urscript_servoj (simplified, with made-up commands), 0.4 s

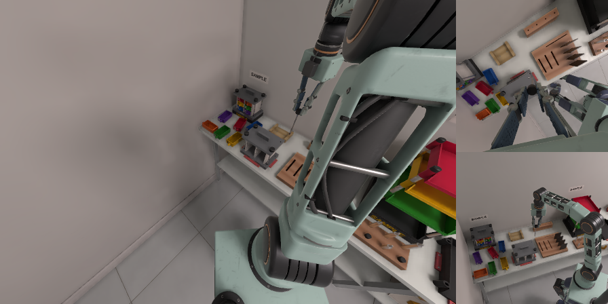R joints 12 14 -11 89 3 77 -141, 468 -170 307, 0 0 -100, -89 -46 0, 23. Torso joints 338. Base. Camera -4 131 646, 63 -4 -78, -6 -100 0
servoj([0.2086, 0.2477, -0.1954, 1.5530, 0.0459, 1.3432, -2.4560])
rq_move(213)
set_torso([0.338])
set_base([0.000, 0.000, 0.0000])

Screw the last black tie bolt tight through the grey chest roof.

servoj([0.2105, 0.2419, -0.1378, 1.6034, 0.0364, 1.2970, -2.7088])
rq_move(254)
set_base([0.000, 0.000, -0.0002])
